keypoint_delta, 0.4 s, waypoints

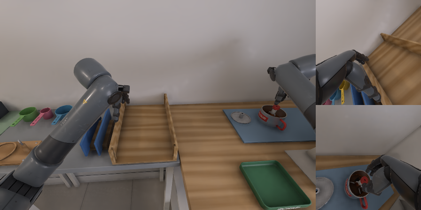R 564 379 565, -1 100 0, 71 1 71, 34, tips 17 24 123, 26 74 124, 6 74 123, -13 40 66. L -149 356 465, 0 100 0, -10 0 -99, 96, tips 17 13 122, 29 -106 123, 6 -107 125, -13 -40 67. Base. Camera 517, 0 59 81, 100 0 0

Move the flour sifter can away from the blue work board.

R510503505494501494512499511t500491501i500503501m500504501r500500501 L499500499499500500499500500t500500500r500500500 B500500500
